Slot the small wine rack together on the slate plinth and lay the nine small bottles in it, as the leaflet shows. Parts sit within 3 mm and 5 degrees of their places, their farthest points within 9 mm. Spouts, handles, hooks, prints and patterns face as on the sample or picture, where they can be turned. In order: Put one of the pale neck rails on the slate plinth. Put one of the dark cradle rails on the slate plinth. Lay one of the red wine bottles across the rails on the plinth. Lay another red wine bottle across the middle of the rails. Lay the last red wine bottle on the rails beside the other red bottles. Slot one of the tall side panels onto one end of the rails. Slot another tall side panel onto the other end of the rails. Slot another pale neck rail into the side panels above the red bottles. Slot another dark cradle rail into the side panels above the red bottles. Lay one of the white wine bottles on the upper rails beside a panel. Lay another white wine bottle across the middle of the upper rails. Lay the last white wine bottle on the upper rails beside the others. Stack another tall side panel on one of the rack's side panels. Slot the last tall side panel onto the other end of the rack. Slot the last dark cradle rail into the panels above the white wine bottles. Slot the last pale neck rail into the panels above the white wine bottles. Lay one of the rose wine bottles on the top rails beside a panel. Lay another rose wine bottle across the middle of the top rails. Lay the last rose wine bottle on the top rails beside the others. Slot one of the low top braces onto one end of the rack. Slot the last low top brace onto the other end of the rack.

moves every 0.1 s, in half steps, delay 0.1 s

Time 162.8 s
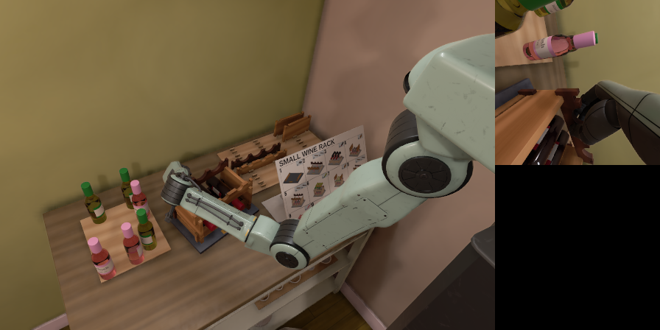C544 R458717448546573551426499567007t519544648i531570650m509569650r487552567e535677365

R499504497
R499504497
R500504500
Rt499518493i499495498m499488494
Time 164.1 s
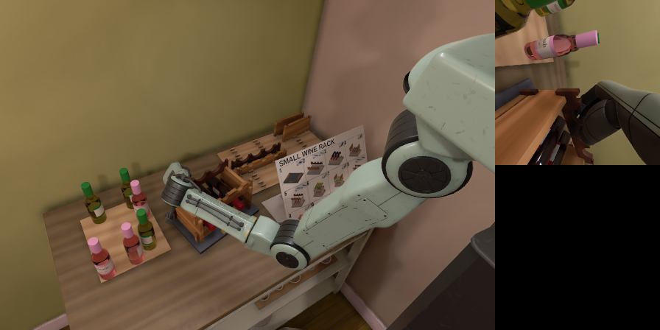C544 R458718448545573551426499567007t519543648i531570650m508569650r487552567e535677365

R502500501t499499500i500501500
Ri500501500m500501500
Rt500497500i500503500m500503500
Rt500495500i500505500m501506500r500498504
Rt500494500i500504500r500497507
R500496500t500497500r500497509
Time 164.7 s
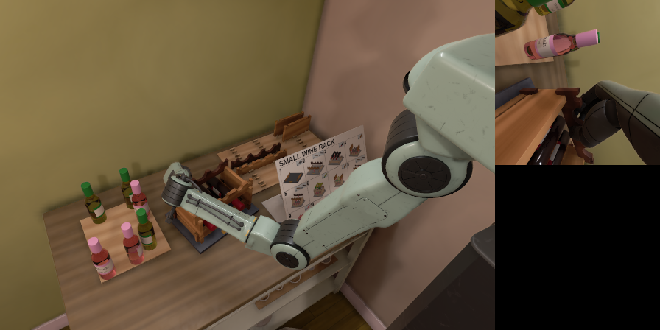C544 R459718448546573551426499567017t519539648i530575650m507574650r487551569e535677365

R500482500r500499507
R500466500t501498501i500502500m500502500r500500505
R500450500499500502500t501494501i500505500m500505500r500500503
R499442497497500505500t501491500i500508500m500508500r500500502
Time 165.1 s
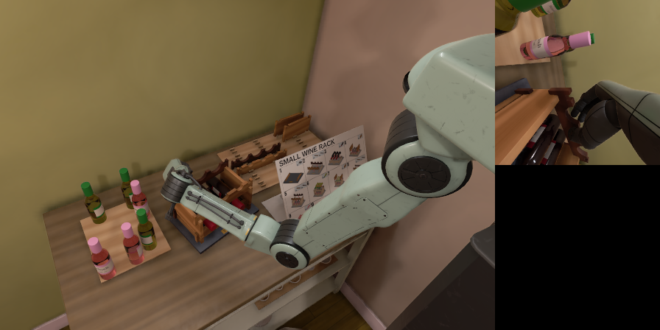C544 R459713448545573551426499567023t519535649i530577650m508577650r487549578e535677365

R496454492490502515500t500489500i500510500m500510500
R492470487483506522500t500489500i500511500m500511500r500500501
R490480483478506526500t500489500i500511500m500511500
R486484481479506527500t500492500m500508500
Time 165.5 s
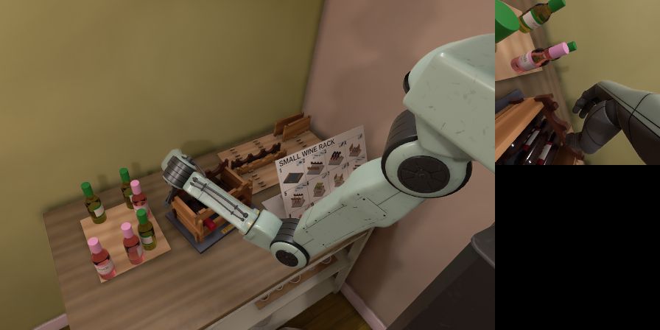C544 R457704445536583542428496569048t519523649i530590650m508590650r487549579e535677366

R487486479479506527500
R487488477479504527500
R488488475478504529500
R488490475476506528500
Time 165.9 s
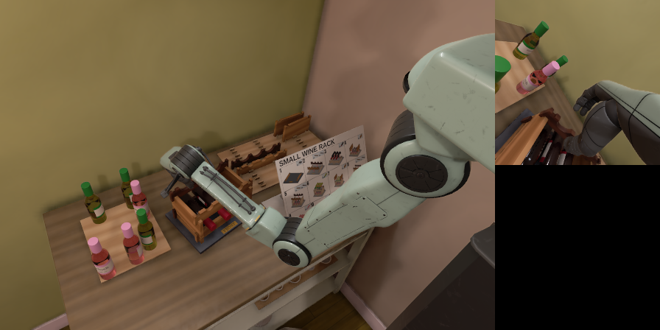C544 R453702440518595527432493573059t519517649i530595650m508596650r487549580e537677366

R485490475478506526500
R485492475478506526500
R486492474476504528500
R486492474476504528500
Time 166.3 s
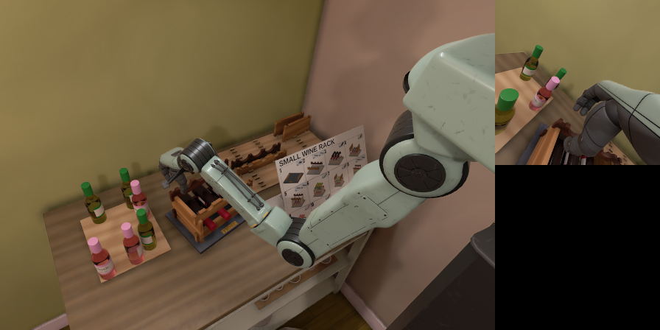C544 R449700433499600509436492577060t519517649i530595650m508596650r487549580e540678367

R488492475478506526500
R486492474478506526500
R485492473479504527500
R486492474476504528500
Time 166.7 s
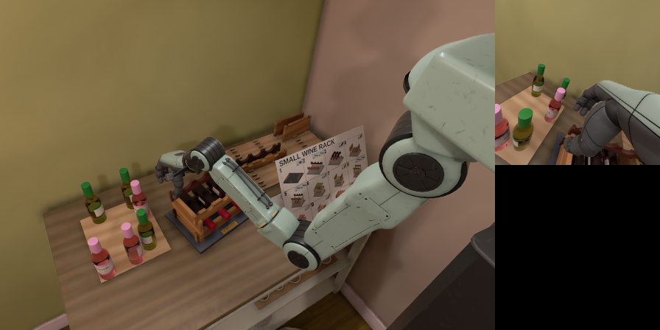C544 R445698426478597492441493580060t519517649i530595650m508596650r487549580e544679366

R486492474476504528500
R486492474478504526500
R488494472478504526500
R488494475478506526500
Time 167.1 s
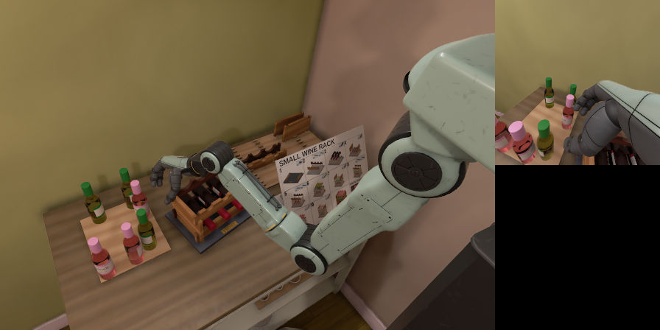C544 R441695420459588477445496583060t519517649i530595650m508596650r487549580e549681364

R490496476480504523500
R491496482483502518500
R495498487489502512500
R496500492493502507500
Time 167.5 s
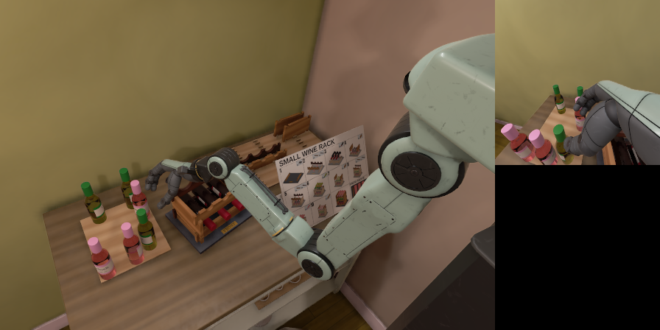C544 R438694415445576467448499585060t519517649i530595650m508596650r487549580e553682361

R496500495
R498500499499500502500
hold
hold
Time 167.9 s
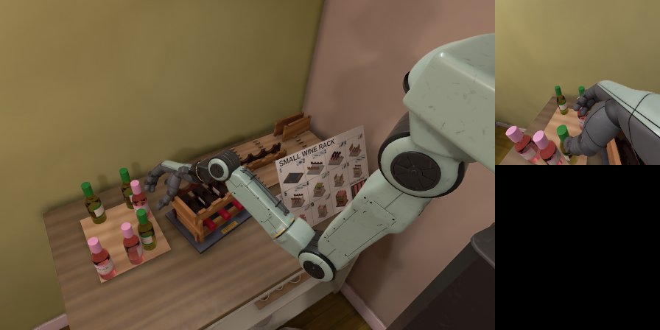C544 R437694413443574465448500585060t519517649i530595650m508596650r487549580e554682361

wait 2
R500508500e500508500
R500524500e500524500
R500540500e501538498
R500548500e504542498
